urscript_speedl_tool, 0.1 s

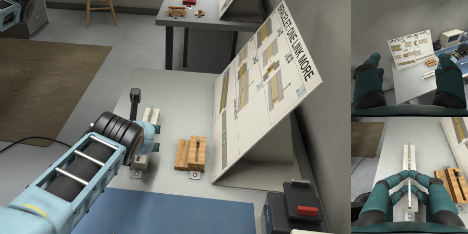R -61 473 558, 9 63 77, 99 0 -12, 0, tips 19 -7 131, 19 6 131, -19 8 131, -19 -9 131. L -171 135 838, 89 30 -36, -41 15 -90, 112, tips 19 66 131, 19 -66 131, -19 -66 131, -19 66 131. Base. Camera 527, 2 60 80, 100 -3 0

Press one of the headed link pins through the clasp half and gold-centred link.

speedl(in_tool([0.011, 0.000, 0.010, 0.00, 0.00, 0.00]), a=5) # right
rq_move(255) # right
set_thumb([0.000, 0.000, 0.000]) # right
set_index([0.000, 0.000, 0.000]) # right
set_middle([0.000, 0.000, 0.000]) # right
set_ring([0.000, 0.000, 0.000]) # right
speedl(in_tool([0.000, 0.000, 0.000, 0.00, 0.00, 0.00]), a=5) # left
rq_move(0) # left
set_thumb([0.000, 0.000, 0.000]) # left
set_index([0.000, 0.000, 0.000]) # left
set_middle([0.000, 0.000, 0.000]) # left
set_ring([0.000, 0.000, 0.000]) # left
set_base([0.000, 0.000, 0.00])
